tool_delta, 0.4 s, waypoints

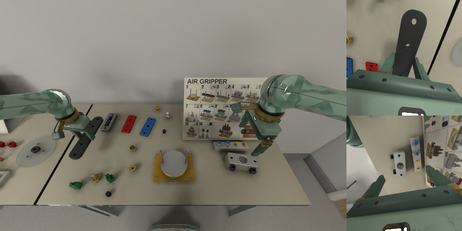R 271 416 267, 0 100 -1, -1 1 100, 110. L -383 505 331, 0 100 0, -99 0 12, 48. Base. Head 0 48. Camera 592, 0 74 67, 100 0 0

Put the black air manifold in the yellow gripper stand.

R500500500 L501388445500500554490 B500500500
